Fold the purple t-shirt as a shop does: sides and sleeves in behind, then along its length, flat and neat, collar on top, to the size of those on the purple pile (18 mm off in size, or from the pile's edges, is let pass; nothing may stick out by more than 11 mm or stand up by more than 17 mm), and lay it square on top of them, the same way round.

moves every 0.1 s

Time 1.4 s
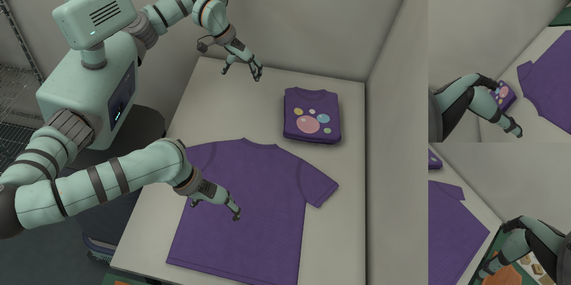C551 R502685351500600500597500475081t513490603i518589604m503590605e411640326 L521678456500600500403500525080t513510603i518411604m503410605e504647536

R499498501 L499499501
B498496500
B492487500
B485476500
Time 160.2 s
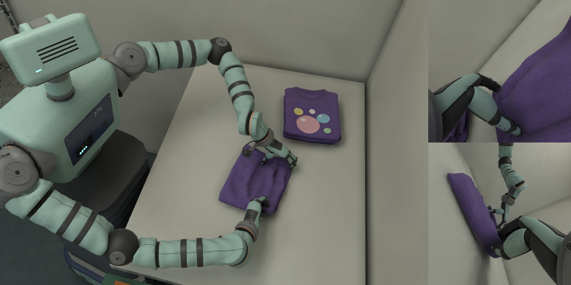C551 R539746382553573543514443581005t514533603i517551605m503552605e442720343 L555749425506600498403506522079t513508604i517417606m504415606e504691500

Lt500491503
Lt500496501i500502500
hold
Lt500501500i500499500
hold
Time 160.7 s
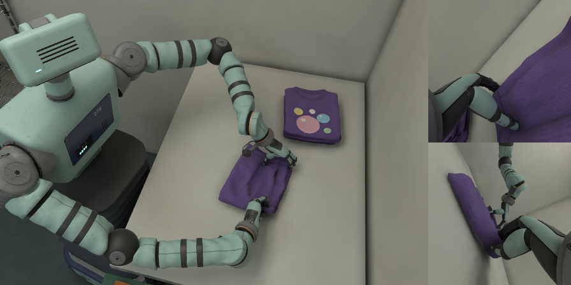C551 R539746382553573543514443581005t514533603i517551605m503552605e442720343 L555749425506600499403506522071t513503605i517421606m504418606e504691500

L499498499
Rt500505499i500495499m500499500 L499497500501500503500t500495501i500503500m500502500
Rt500497501i500499500m500501500 L500496500502501506500t500490501i500506500m500504500
Rt499490502i500505501m500504501 L500495500502502507500
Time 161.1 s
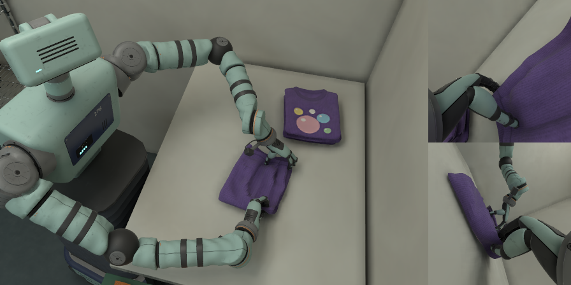C551 R539746382553573543514443581008t514531604i517551605m503553605e442720343 L555749425500600500403500523062t513497606i517424606m504420605e505690499

Rt499492501i500503500m500501500 L501494500502502507500t500493500i500504500m500503500
R498498499t499487500i500508500m500506500 L501494500502502507500t500496500i500503500m500503500
Rt500497500i500501500m500501500 L501495500502502508500t500497500i500503500m500503500
Rt500494500i500506500m500506500 L501495500502502509500i500503500m500503500
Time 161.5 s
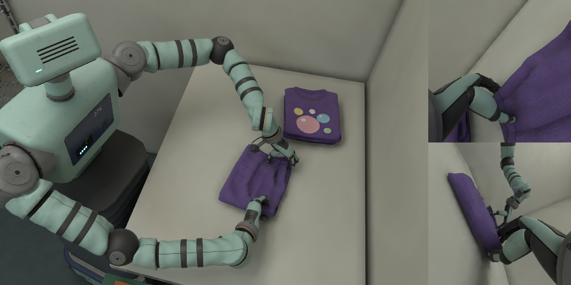C551 R539746382553573543514443581024t512521604i517557605m503557605e442720343 L556747426490599503404489525054t513492606i517428606m504423605e506688497

R498497499t500499500i500502500m500502500 L501495499502502509500t500509498i500496499m499500500
R498496498t500495500i500506500m500506500 L501497499502502508500t500507498
R497496497t500498500i500502500m500502500 L502498499502502507500t500507499i500499500m500501500
R495494494t500496500i500503500m500503500e499497493 L503497499503502506500t500498500i500506500m500504499
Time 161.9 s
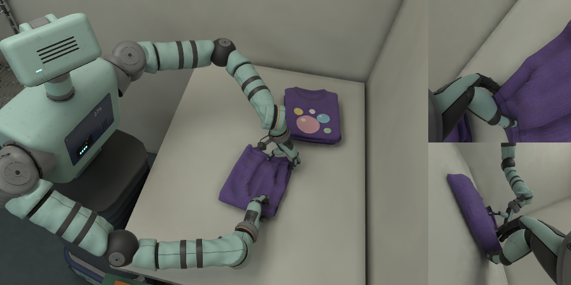C551 R538745381553573543514443581031t512518604i517562605m503562605e442720342 L557746426476597507407475528061t513499605i517426605m503425605e507687494

R494493492 L503497498503503505500t500497500i500503500m500504500
R493491492m500502500 L503498498502503505500i500502500m500503500
R493490493 L503498498502502506500t500498499i500502500m500504500
R494488497499500501500 L503498498502502506500t500497500
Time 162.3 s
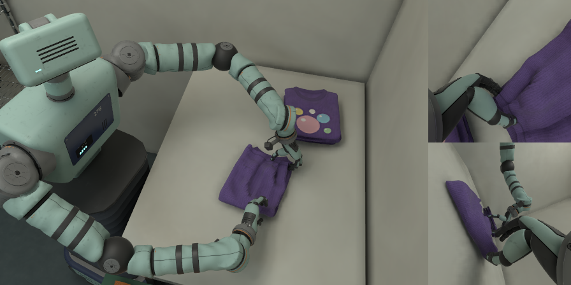C551 R536742378553573542514443581035t512516604i518563605m503564605e440720337 L558746425468594511411466531052t513495604i517430605m503429605e508687489

R495487501497501504500 L503498498502502505500t500496500i500504500m500505500
R494484505497501506500m500499500 L504498498502502505500t500495500
R493481508497501506500m501500500 L503498498502503505500i501505500m500505500
R492482511497501506500m500499500 L502498498502503505500t500496500
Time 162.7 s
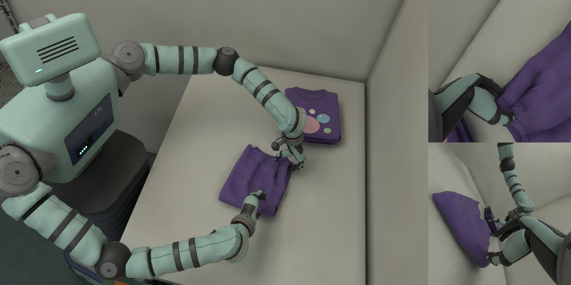C551 R534736380547580538520449583035t512515604i518563605m504563605e439718333 L560746424461591515415458533043t513490605i518435605m503435605e510687483

R492484513496502506500 L502498498502502505500t500495500i500504500m500504500
R493489514496503506500t501504500i500497500m500499500 L501498499501502503500
R494494517496504506500t500501500i500499500 L500499499t500496500i500503500m500503500
R494497522495506507500t501504500i500497500m500499500 L500500500500501499500t500496500
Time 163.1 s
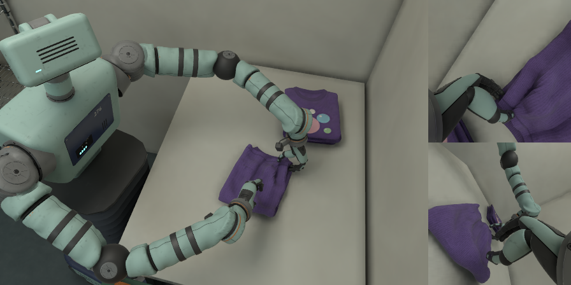C551 R532733387541586530529457585032t513517604i517561605m504562605e440714330 L561746424458589517418454534034t513485605i518438605m503438605e510688479

R495498526495507507500t500499500i501500500m499500500 L500500499500502499500t500498500i500502500m500501500
R496499530495507506500t500499500i500501500m500499500 L499500499t500493499i500505499m500502500
R496500533495508506500t500499500i500501500 L499500499500501500500t499497500i500501500
R496500535495508507500 Lt500497500i500503500
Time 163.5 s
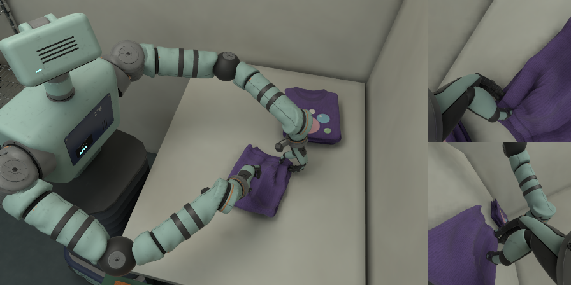C551 R530733399536591519541466584032t513517604i518562605m503562605e444710333 L562747423458589518419454536027t513481604i518442605m503440605e510688478

R497500535495507507500t500501500i500499500 Lt500494499i500505499m500503499
R498500533494507506500t500504500i500497500m500499500 Lt501492498i500507498m500503499
R498500531494508506500t500501500i500499500 Lt500495499i500504499m500503500
R499501526495507506500 Lt500499500i500500501
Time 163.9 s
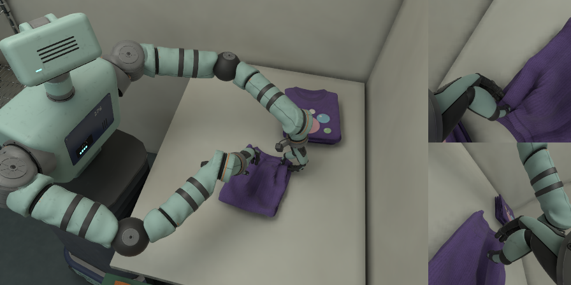C551 R530734414527596506555479581029t513519604i518560605m504561605e451704343 L562747424458589518419454536016t513474603i518447604m503443605e510688478

R499502522496506505500 Lt499502501
R499504519498506504500
R499506517499505503500 Lm500501500
R499507515498504503500 Li500501500
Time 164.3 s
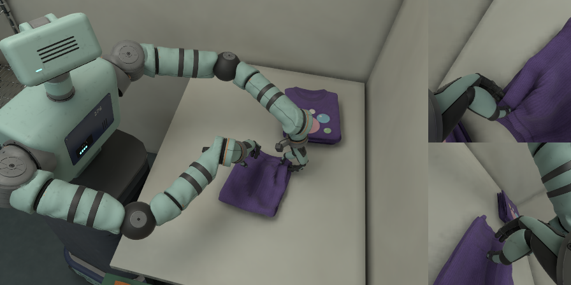C551 R530737422522598501562485577030t513518604i518560605m504560605e454702352 L562747423458589518419454536019t513476604i518446605m503444605e510688478

R499508512499504503500
R499508509499504502500
R498508506499503501500 Lt500501500
R498507503500502501500
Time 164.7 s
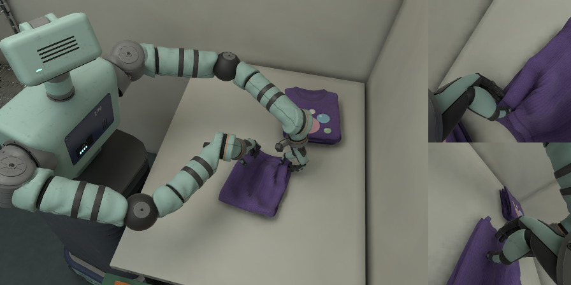C551 R530742426518598498567489574030t513518604i518560605m504560605e455702358 L562747424458589518419454536018t513477604i518447605m503445605e510688478

R498506501
R498506500500500500500
R498506500
R498505500
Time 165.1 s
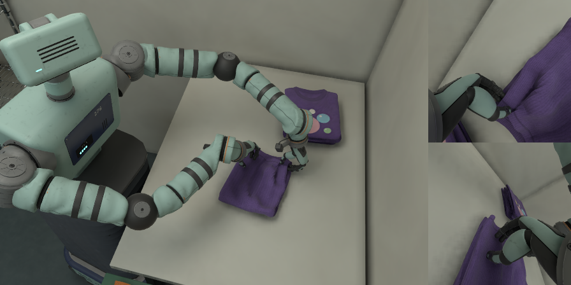C551 R530745427518598498567490574030t513518604i518560605m504560605e454704359 L562747423458589518419454536019t513477604i518447605m503445605e510688478

R499505500
Li500499500
hold
R498498499
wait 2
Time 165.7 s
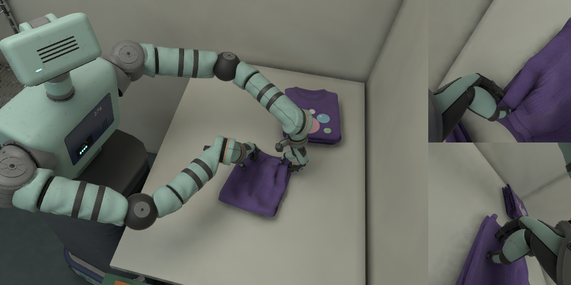C551 R530747427518598498567489574030t513518604i518560605m504560605e454704359 L562747424458589518419454536019t513477604i518446605m503445605e510688478

R498500500
R498501500
R498502500
R498502499
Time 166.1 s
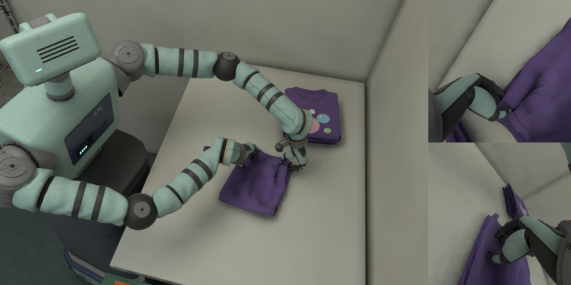C551 R530748427518598498567489574030t513518604i518560605m504560605e454705359 L562747424458589518419454536019t513477604i518446605m503445605e510688478

R498502499e502496500
R499502499e502494500
R499502499e502495501
R499503499t501499501e501497501
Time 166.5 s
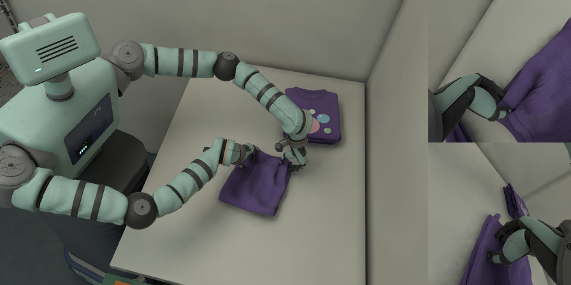C551 R530749427518598498567490574029t512518604i518561605m504560605e455703359 L561747423458589518419455536019t513477604i518446605m503445605e510688478

R499498499e500502502
hold
hold
hold
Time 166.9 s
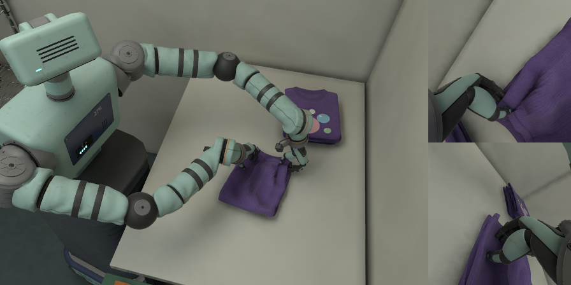C551 R530748427517598498567490574030t513518605i518560605m504560605e455703359 L562747423458589518419454536019t513477604i518446605m503445605e510688478

Rt501499500
hold
Lt500497500i500502500m500501500
Rt501498500 L498498501501500501500t501495499i500503499m500502500
L497499501501500502500t501493499i500505499m500503500
L496499501501501503500t500496499i500503499
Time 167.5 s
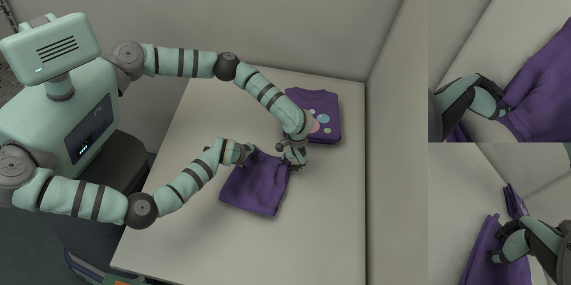C551 R530748427518598498567490574030t513518605i518560605m504560605e455703359 L561747424457588519419453536013t513473603i518449604m503446605e510688478

L497499501502501503500t500495499i500503499m500502499
L498498500502500502500t500498500i500502500
L497499500501500502500t500496499i500503499m500502499
L497499500501500502500t501493498i499505499m500503500
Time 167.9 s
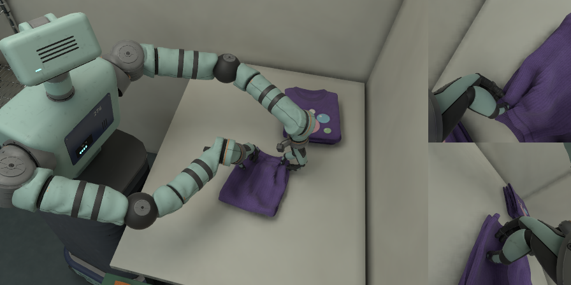C551 R530748427518598498567490574030t513518604i518560605m504560605e455703359 L561747424454586521421449536007t513470603i518452604m503448604e510688476

L498499500501500502500t501493498
L498499500501500502500t500494498i500504499m500503500
L498498500501500502500t500494498i500505498
L499498499t500493498m500502499
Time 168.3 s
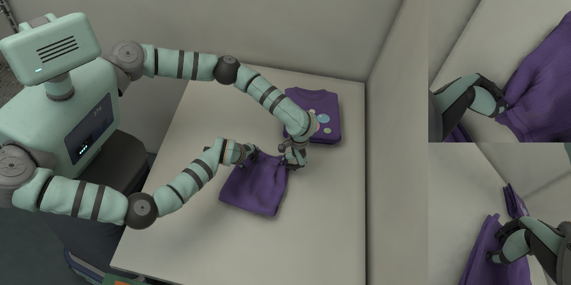C551 R530748427518598498567490574030t513518604i518560605m504560605e455703359 L560747424451584522423446535002t513467602i517454604m503451604e510688474

L499499499
L499499499i500505499m500502500
L499499500m500502500
L500499499i500506498
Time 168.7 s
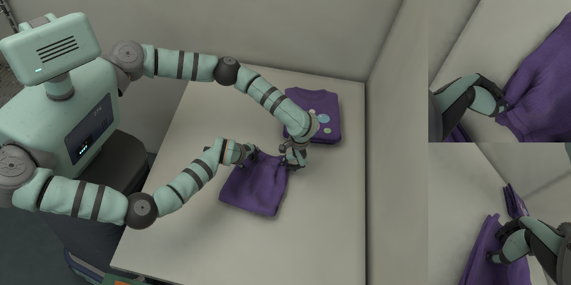C551 R530748427518598498567490574030t513518604i518560605m504560605e455703359 L560748424451584523424446535001t513467603i518453604m503452604e510689473

L500500499t501492497i499507498m500502499
Lm500502499
hold
hold
Lt501491497m500502499
Rt501498500
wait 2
L499498500
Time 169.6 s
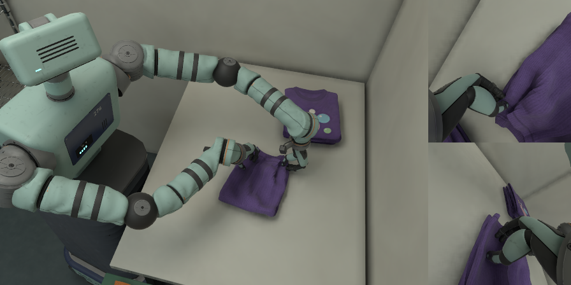C551 R530748427518598498567490574030t513518604i518561605m504560605e455703359 L561748424451584523424446535001t513467603i517454605m503453604e510689472

L500498499
L501498498500500499500
L501498498i500507497
L502498499499500499500
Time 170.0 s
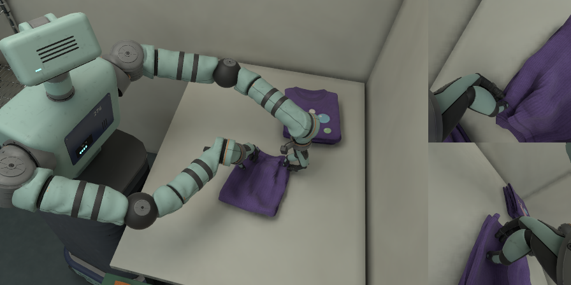C551 R530748427518598498567490574030t513518604i518561605m504560605e455703359 L562748423451584523423446535001t513467603i517454605m503453604e510689471

Rt501498501 L502498499499500498500
L502498498
L502498498500500499500
L502498499500500499500
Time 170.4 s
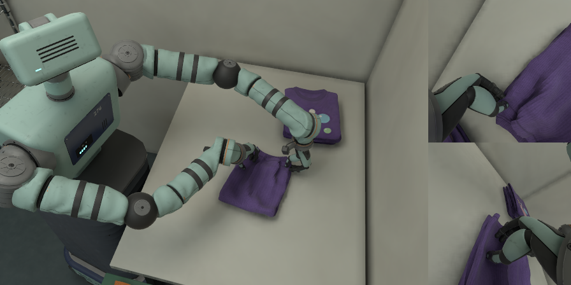C551 R530748427518598498567490574030t513518605i518560605m504560605e455703359 L564748423453585522422448535001t513467603i517454605m503453604e510689470

L502498499499500498500
L502497498
L502497499
L502497499500500499500
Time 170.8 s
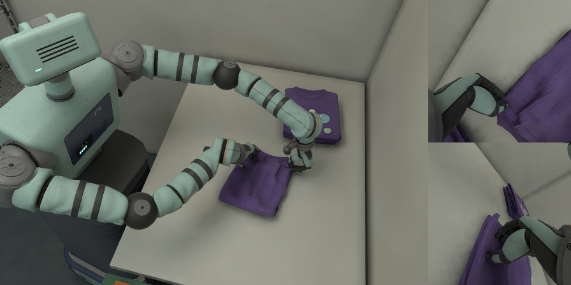C551 R530748427518598498567490574030t513518605i518560605m504560605e455703359 L565748422454586521421449536001t513467603i517454605m503453604e510689469

L502497498
L502496498499500499500
L502496499499500498500
Rt501498500 L501497500
